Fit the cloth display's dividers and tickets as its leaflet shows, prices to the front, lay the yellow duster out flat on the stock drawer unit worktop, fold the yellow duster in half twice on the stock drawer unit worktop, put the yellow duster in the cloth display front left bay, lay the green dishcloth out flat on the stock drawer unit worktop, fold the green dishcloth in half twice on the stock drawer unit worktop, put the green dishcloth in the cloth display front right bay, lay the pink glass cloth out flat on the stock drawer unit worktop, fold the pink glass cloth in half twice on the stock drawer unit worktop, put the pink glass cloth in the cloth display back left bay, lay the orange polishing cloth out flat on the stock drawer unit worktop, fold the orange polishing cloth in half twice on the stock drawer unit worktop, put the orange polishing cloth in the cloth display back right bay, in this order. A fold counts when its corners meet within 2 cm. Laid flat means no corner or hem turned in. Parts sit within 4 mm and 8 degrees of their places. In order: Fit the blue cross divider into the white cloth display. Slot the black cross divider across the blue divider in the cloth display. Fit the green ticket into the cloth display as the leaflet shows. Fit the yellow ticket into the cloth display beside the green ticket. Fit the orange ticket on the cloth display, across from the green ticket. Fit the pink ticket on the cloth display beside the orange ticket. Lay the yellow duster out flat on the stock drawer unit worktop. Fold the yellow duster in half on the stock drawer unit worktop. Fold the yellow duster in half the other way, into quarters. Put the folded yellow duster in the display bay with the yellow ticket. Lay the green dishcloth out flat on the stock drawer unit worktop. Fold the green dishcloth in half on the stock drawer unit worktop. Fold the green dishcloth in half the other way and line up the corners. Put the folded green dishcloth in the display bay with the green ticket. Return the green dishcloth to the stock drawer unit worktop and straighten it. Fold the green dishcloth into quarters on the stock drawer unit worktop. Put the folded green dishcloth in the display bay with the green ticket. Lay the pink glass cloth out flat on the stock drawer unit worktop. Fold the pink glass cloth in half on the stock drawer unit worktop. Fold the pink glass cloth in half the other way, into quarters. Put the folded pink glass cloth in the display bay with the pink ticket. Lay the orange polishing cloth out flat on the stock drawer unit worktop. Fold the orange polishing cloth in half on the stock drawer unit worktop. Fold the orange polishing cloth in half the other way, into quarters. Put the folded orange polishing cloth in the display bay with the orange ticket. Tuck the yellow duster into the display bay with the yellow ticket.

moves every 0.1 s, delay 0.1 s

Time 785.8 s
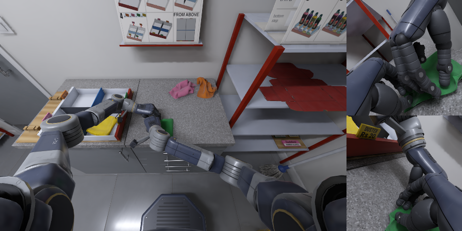C552 R467653345488595528464469588009t515535625i524558626m507559625r490540566l479539560e557624281 L475654360550586496414550506005t515463624i524444625m506443626r490460566l478461559e413589302 E500552

R500502498
R500501496 Lt499510502
R500501494
R500501493t501500500 Lt499511501
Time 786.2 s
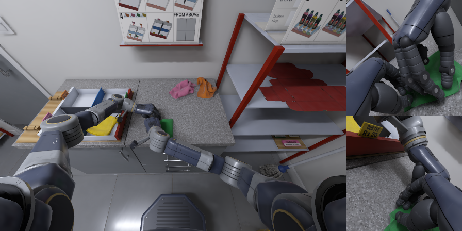C552 R467654344488595528464469588008t515536625i524558626m507559625r490540566l479539560e557624280 L475653360550586496414550506004t515462625i524444625m506443626r490460566l478461559e413589302 E500552

R499501493
R499501493t501498500
R500500493
R500500493 Lt499511502
